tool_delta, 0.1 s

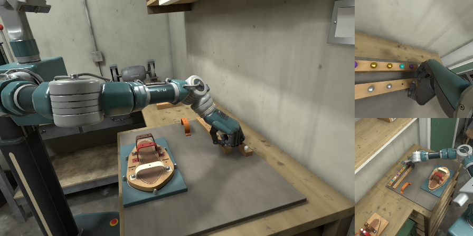R 130 389 597, 1 100 0, 94 -1 -34, 6, tips 18 31 107, 18 63 107, 6 43 74, -10 40 66, -21 39 59. Base. Camera 415, -3 41 91, 100 8 0

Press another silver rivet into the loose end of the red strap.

R500500501500500500499t500500500i500499500m499500499r500500500l500500500 B500500500
